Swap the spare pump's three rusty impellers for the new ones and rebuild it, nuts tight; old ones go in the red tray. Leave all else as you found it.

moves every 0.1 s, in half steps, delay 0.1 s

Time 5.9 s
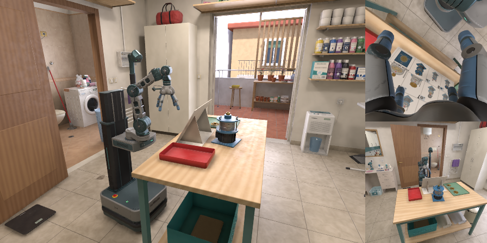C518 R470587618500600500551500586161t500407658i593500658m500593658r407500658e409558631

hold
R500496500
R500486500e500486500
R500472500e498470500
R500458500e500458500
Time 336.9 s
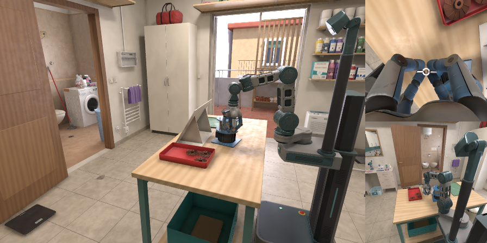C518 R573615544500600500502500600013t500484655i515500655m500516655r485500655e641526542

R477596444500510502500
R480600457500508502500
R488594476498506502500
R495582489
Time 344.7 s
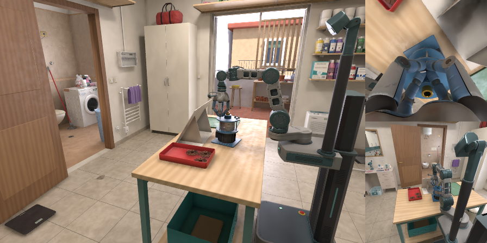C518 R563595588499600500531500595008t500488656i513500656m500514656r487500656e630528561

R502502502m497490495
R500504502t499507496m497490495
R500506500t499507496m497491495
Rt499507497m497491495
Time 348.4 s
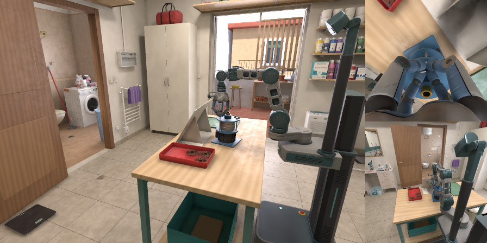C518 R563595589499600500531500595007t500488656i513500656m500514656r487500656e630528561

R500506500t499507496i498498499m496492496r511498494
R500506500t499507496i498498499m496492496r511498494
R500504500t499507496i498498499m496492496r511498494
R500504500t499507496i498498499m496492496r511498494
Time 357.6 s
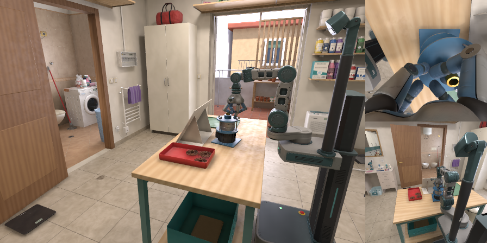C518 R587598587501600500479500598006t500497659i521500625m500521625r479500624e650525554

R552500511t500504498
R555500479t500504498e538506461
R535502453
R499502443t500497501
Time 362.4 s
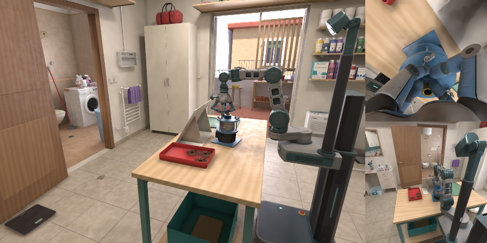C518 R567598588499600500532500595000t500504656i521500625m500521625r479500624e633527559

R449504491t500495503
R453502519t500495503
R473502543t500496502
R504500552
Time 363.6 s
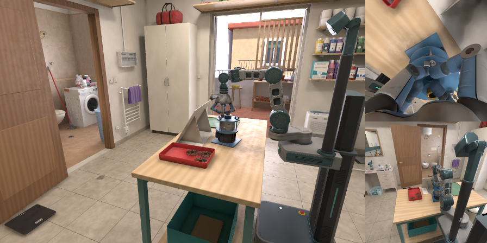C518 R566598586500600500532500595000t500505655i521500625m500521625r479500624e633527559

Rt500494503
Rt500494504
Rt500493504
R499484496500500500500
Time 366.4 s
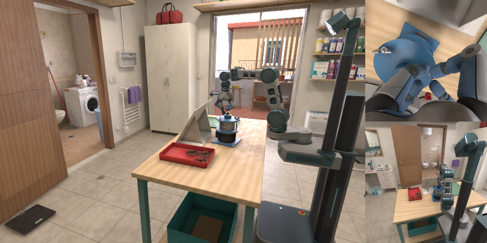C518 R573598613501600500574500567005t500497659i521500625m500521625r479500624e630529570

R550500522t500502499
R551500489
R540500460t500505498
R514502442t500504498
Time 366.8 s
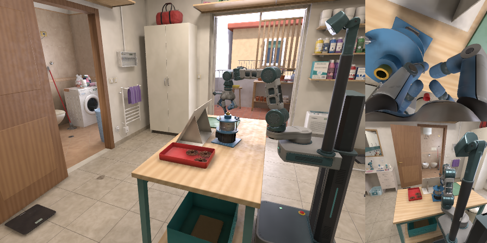C518 R581598616499600500575501566004t500499658i521500625m500521625r479500624e637527567

R481502441
R454504469
R445502502t500496502
R460502532t500495503
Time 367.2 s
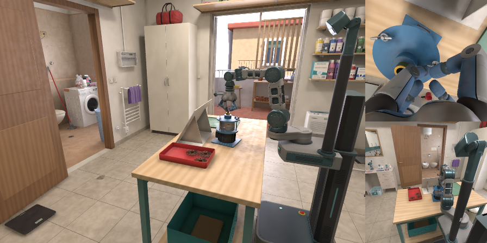C518 R579598608500600500575500566000t500504656i521500625m500521625r479500624e636527564

R485502551
R517502549t500498501
R542500534
R552500503t500502499
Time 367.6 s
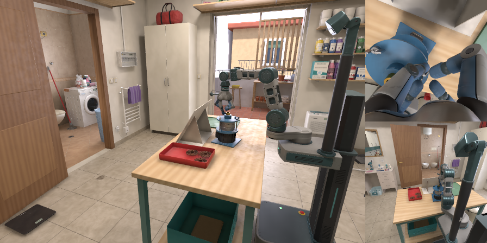C518 R575598616500600499575500567006t500497659i521500625m500521625r479500624e631529571

R547500473t500504498
R527502449t500505497
R500500436t500502499
R466502456t500498501
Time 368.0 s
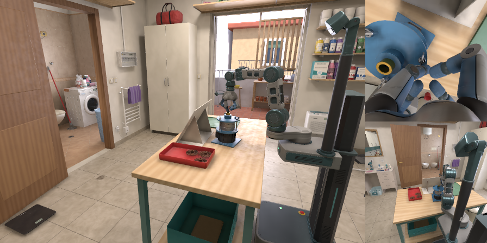C518 R583598613499600500575501566000t500503656i521500625m500521625r479500624e637527566

R447504485
R453504517t500495503
R468502542t500494503
R500500547
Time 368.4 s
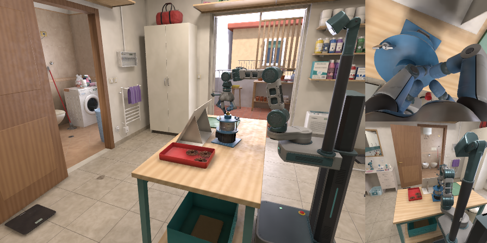C518 R574598610500600500575500567002t500501657i521500625m500521625r479500624e631528569

R529500537t500498501
R533484519t500501500
R520462506
R506444501t500505498
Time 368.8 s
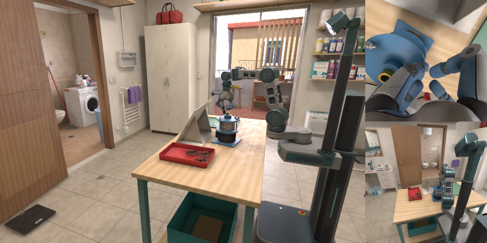C518 R577597617500600500575500567008t500494660i521500625m500521625r479500624e633528571

R502440500t500505498
R500458500
Rt500501499
hold
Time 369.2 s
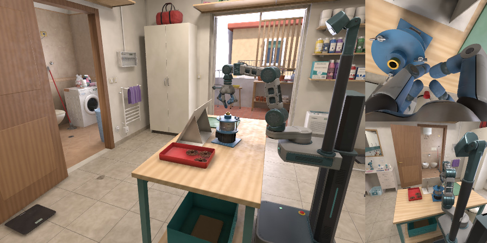C518 R578586617500600500575500567003t500500658i521500625m500521625r479500624e634528571

hold
R500500500
Rt500492504i503500507m500503507r496500507
Rt500466509i520500524m500519524r480500524
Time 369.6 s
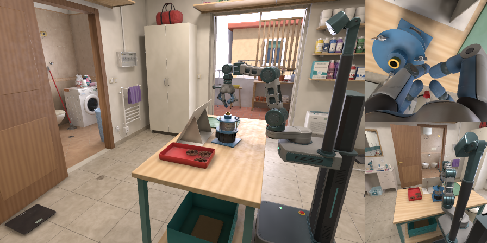C518 R578586617500600500575500567003t500500658i521500625m500521625r479500624e634528571

Rt500440508i548500534m500548534r452500534
Rt500424499i565500526m500564526r435500526
Rt500437491i551500512m500551512r449500512
Ri531500501m500531501r470500501
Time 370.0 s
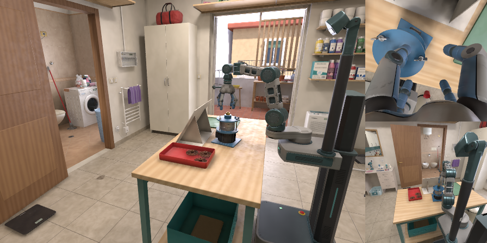C518 R578586617500600500575500567121t500431666i571500660m500571660r429500660e634528571

Ri515500497m500515497r485500497
Ri508500498r492500498
Rt500501500i501500499m500500499r499500499
R500502500500488500500t500512500i489500500m500489500r512500500
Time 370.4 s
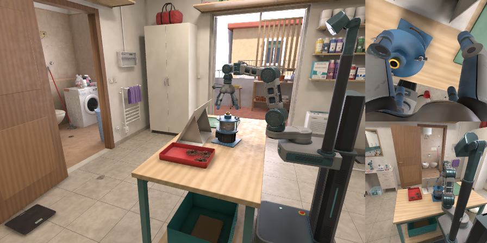C518 R578586617500600500575500567161t500407658i592500658m500592657r408500657e634528571

R500506498500472500500i488500500m500488500
R500508498500458500500t500510500i489500500m500489500r511500500
R502508498500446500500t500510499i490500499m500490499r511500499
R502506498502440500500t500511500i489500500m500489500r511500500
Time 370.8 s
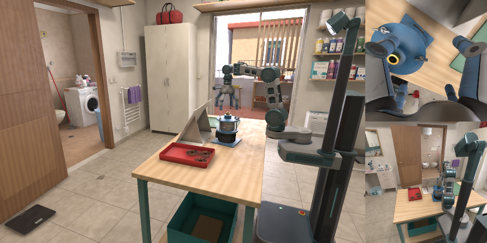C518 R578587616500600499552500585139t500421658i579500658m500578658r422500658e634527571

R500504498502438500500t500511500i489500500m500489500r511500500
R500504498500436500500t500512500i489500500m500488500r512500500
R502506498500436500500t500511500i489500500m500489500r511500500
R502504498500436500500t500511500i489500500m500489500r511500500
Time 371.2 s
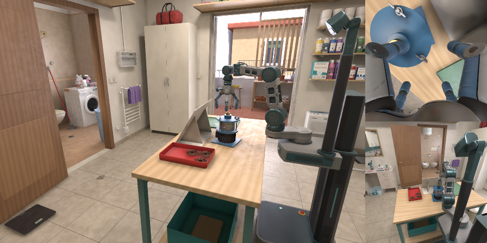C518 R578588616500600500514500599114t500434658i567500658m500567658r434500658e635527571

R499502496500438500500t500512500i489500500m500488500r512500500
R500504498500438500500t500512500i489500500m500488500r512500500
R502506498500436500500t500512500i488500500m500488500r512500500
R502504498500436500500t500512500i488500500m500488500r512500500
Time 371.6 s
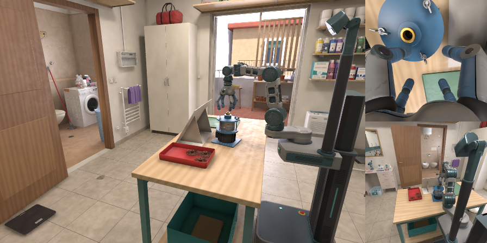C518 R578589615500600500467500594086t500449658i555500658m500553658r447500658e636527572

R499502496500436500500t500513500i488500500m500488500r512500500
R500504498500436500500t500513500i487500500m500487500r513500500
R502504498500436500500t500513500i487500500m500487500r513500500
R502504498500438498500t500513500i487500500m500487500r513500500
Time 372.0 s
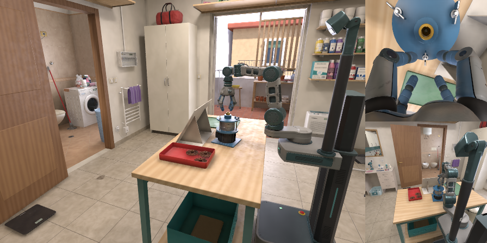C518 R578590615500600500423500564053t500466658i538500658m500537658r463500658e638526573

R500502498500438500500t500513500i487500500m500487500r513500500
R499504496500436500500t500506500i487500500m500487500r512500500
R502504498500436500500t500505500i494500500m500494500r506500500
R502504498500436500500i494500499m500495499r505500499
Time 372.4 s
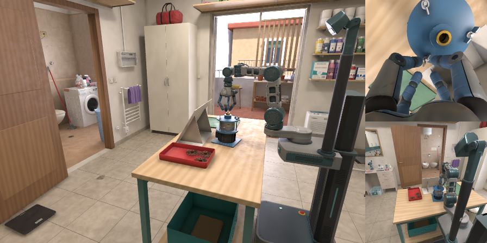C518 R578591614500600500404500528029t500477658i526500658m500524658r476500658e638526574

R500504498500436500500t500505498i495500498m500496498r505500498
R499504496500436500500t500501500i497500500m500498500r502500500
R502504498500438500500m500499500
R502504498500438500500
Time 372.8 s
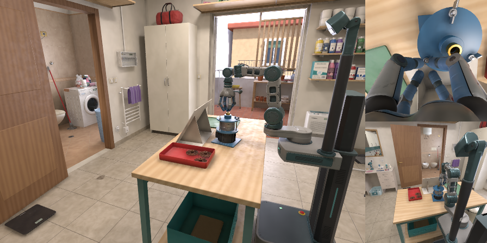C518 R578592614500600500402500481022t500480657i521500657m500521657r480500657e640526575

R502504498500440500500t500499500
R500506498500448500500
R500510498500456500500
R500518498500472500500
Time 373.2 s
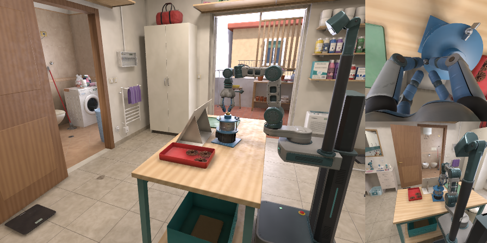C518 R579593613500600500418500443023t500479658i521500658m500521657r479500658e641526577

R500530500500488500500
R500526500
R500512500
hold
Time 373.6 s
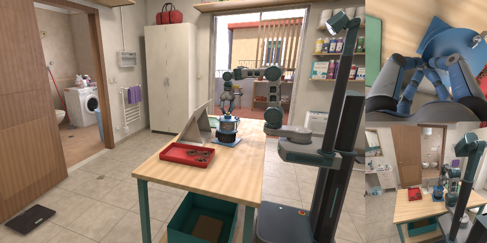C518 R578598613500600500424500435024t500479658i521500658m500521657r479500658e641526578

hold
Rt500503500i497500500m500498500r503500500
Rt500505500i494500500m500495500r506500500
Rt500505500
Rt500506500i494500500m500495500r506500500
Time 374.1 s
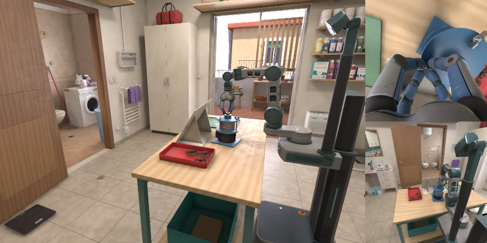C518 R578598613500600500424500435018t500482658i518500658m500518657r482500658e641526578

Rt500506500i494500500m500495500r506500500
Rt500504499i498500499m500495500r506500499
R500500500t500500499m500495500r501500499
Rt500508496i488500494m500491495r511500494
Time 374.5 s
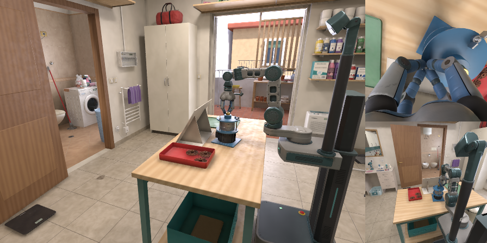C518 R579598613500600500424500435010t500486658i515500659m500514658r486500659e641526578

Rt500517491i474500485m500479486r524500485
Rt500523487i467500479m500472480r532500479
Rt500518490i473500483m500477484r527500483
R500498500500520500500i474500484
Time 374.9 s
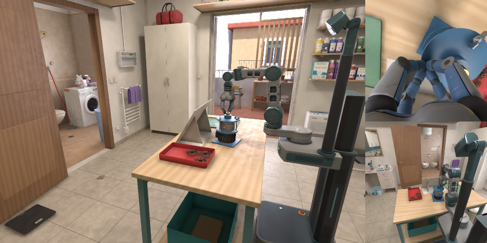C518 R579598613500600500424500435005t500488657i512500657m500512656r488500657e641526578

R500498500500546500500
R500498500500564500500
R500498500500568500500t500518489i472500481m500475483r528500481
R500498500500568500500t500521487i469500478m500472480r532500478
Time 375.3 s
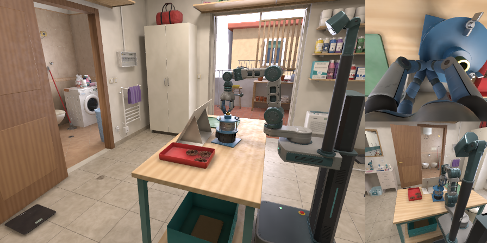C518 R579598613500600500404500471005t500488657i512500657m500512656r488500657e640526576

R500498500500568500500t500523485i466500474m500469476r535500474
R500498500500568500500i465500474m500468476
R500498500500566500500e490502484
R500498500500566500500
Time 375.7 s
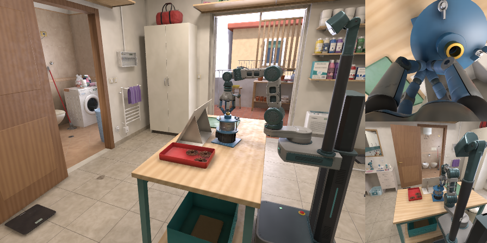C518 R579598613500600500402500521004t500489657i512500657m500511656r489500657e639526574

R500498500500568500500
R500498500500568500500
R500498500500568500500
R500498500500566500500
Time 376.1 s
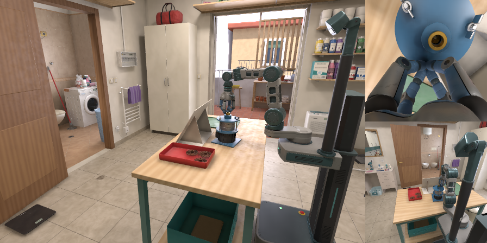C518 R579598613500600500420500560004t500489657i512500657m500511656r489500657e637526572

R500498500500566502500
R500498500502568502500
R500496500500568500500t500520488i470499480m500473481r530499479
R500496500500568500500t500517490i474499483m500477484r526499482
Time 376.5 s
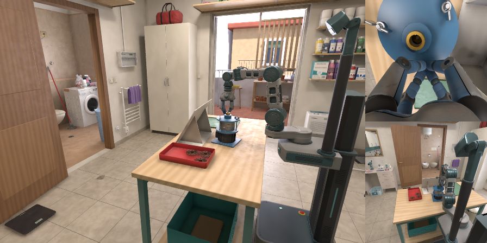C518 R579598613500600500459500591004t500489657i512500657m500511656r489500657e637526570

R500498500500568500500t500516491i475499484m500477485r526499483
R500498500500568500500i475499484r526499483
R500498500500566500500i475499484r526499483
R500498500500566500500i475499484r526499483
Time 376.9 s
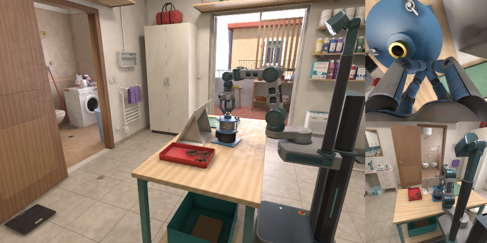C518 R579598613500600500507500600005t500488657i512500657m500511656r488500657e636527570

R500498500500568500500
R500498500500568500500
R500496500502568500500
R500496500502568500500t500518489i472499481m500475482r529499480
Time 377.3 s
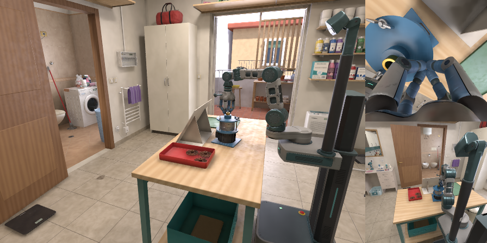C518 R579598613500600499554500584004t500488657i512500657m500511656r488500657e635527569

R500498500500568502500t500520487i469499478m500472479r532499477
R500500500500494500500t500520487i465499475m500471478r535499474
Rt500519488i464499475m500473480r537499473
Ri465499475r536499474
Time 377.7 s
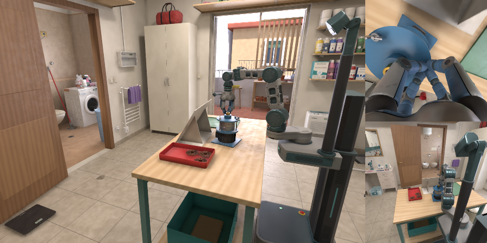C518 R579598613500600500565500576001t500490656i513500658m500510655r487500658e635527568

Ri466499475m500472480r535499474
hold
Rt500517490i470499480m500476484r531499479
Rt500507496i487500493m500489494r514500493
Rt500499500i501500500m500501500r499500500
Rt500497500i503500500m500503500r497500500
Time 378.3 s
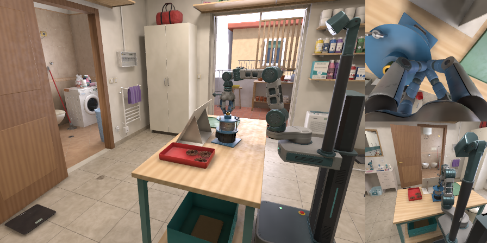C518 R579598613500600500566500575004t500489656i514500658m500511656r486500658e635527568

Rt500496500i504500500m500505500r495500500
Rt500492500i507500499m500508500r493500499
Rt500491501i507500499m500510501r493500499
Rt500494501i506500499m500506501r494500499
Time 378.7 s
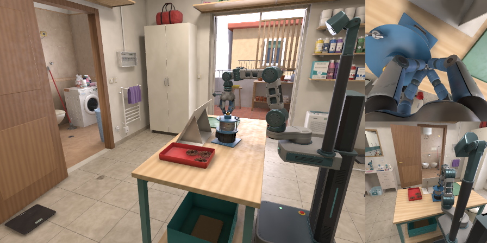C518 R579598613501600500566500575019t500481657i520500657m500519656r480500658e634527568

R500498500t500498501i501500500m500502501r498500500
R500484500r501500500
R500466500500498500500
R500466500500470500500
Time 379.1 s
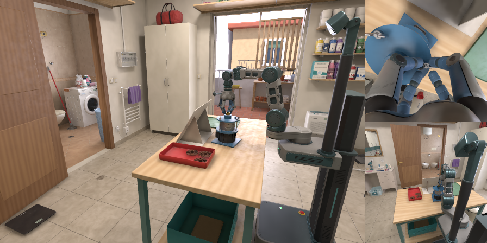C518 R579595613501600500566500575023t500479658i522500657m500521657r478500657e635527568

R500478498500432500500i499500500
R498488498500408500500
R497490495498398500500
R494490493498396500500
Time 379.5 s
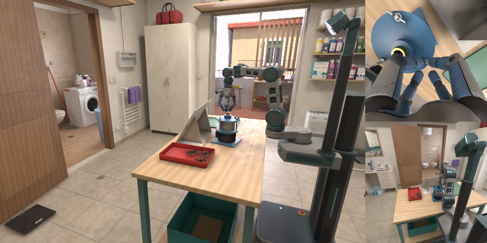C518 R578591612500600500511500599023t500479658i521500657m500521657r479500657e636527570

R492490490500396500500
R483488479500396500500
R475486469500394500500
R466484458500394500500
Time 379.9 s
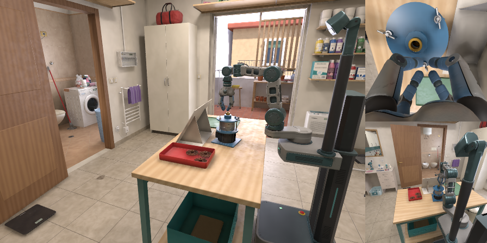C518 R576589609500600500446500584023t500479658i521500657m500521657r479500657e637526571

R460488450500396500500
R457492444500396500500
R457494444500396500500
R460494450500396500500
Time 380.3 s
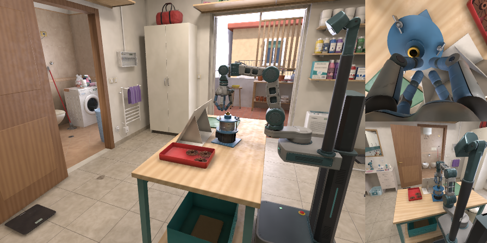C518 R566586597500600500401500513023t500479658i521500657m500521657r479500657e633527571

R466498456500396500500
R474500467500400500500
R483502477500408502500e492502502
R491504488500424502500e498500502
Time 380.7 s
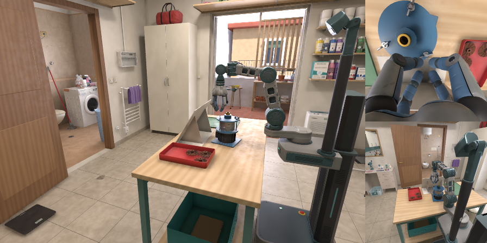C518 R560585590500600500414500450023t500479658i521500657m500521657r479500657e630528572

R496504493500440500500e501500506
R498500500500466500500
R498500502500488500500
hold
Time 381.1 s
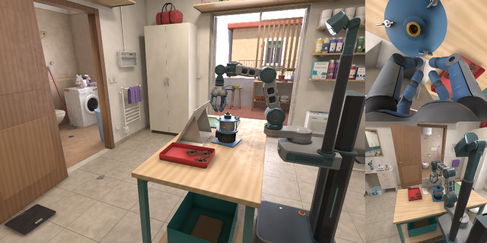C518 R559586588500600500438500422023t500479658i521500657m500521657r479500657e629528573

hold
R508518500500512502500
R517534502500520502500
R521542501500522500500
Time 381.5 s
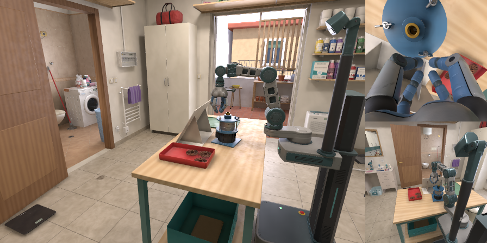C518 R560589588499600500434499425023t500479658i521500657m500521657r479500657e630528573

R517542502500520500500
R509538502502512500500
R504530501
R500518500
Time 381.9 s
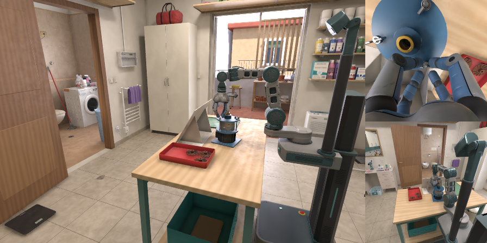C518 R563598589499600501426500433023t500479658i521500657m500521657r479500657e633527571

hold
hold
hold
Rt500505500i495500500m500496500r505500500
hold
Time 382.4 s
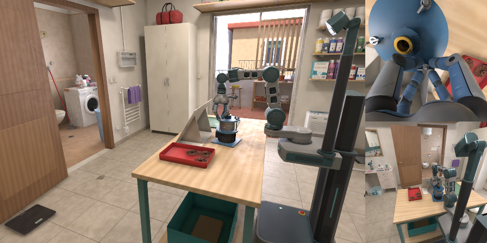C518 R563598589499600501426500433023t500479658i521500657m500521657r479500657e633527571

Rt500506500i495500500m500496500r505500500
Rt500506500i495500500m500496500r505500500
Rt500506500i495500500m500496500r505500500
Rt500501499i495500500m500496500r505500500
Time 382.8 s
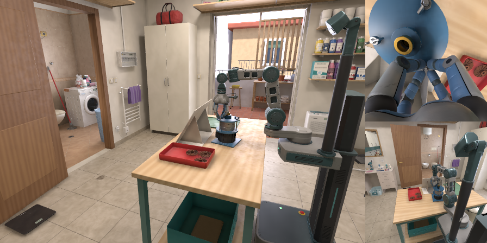C518 R563598589499600501426500433012t500486658i515500658m500516657r485500658e633527571

Rt500502499i499500499m500499500r501500499
Rt500511494i486500492m500487493r514500492
Rt500520488i473500482m500475483r527500482
Rt500525484i465500474m500466475r535500474
R500498500498516500500i467500475m500468476
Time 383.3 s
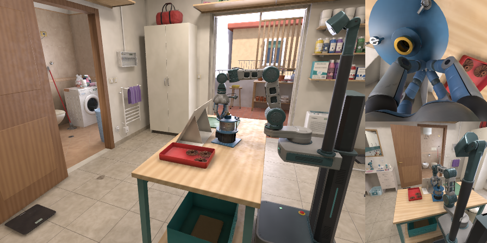C518 R563599589500600501426500433006t500488657i512500657m500513656r487500657e633527571

R500498500498542500500t500521487i471500479m500472480r530500479
R500496500500560500500t500516491i477500485m500478486r524500485
R500496500500568500500
R500498500500568500500
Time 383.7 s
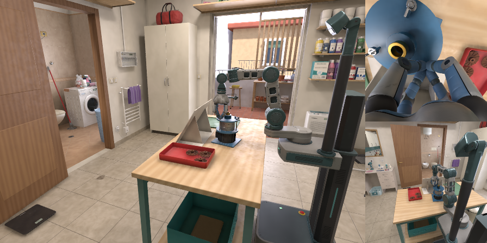C518 R563599589500600500411500454005t500489657i511500656m500512656r488500657e633527570

R500498500500568500500
R500498500500568500500
R500498500500568500500
R500498500500568500500
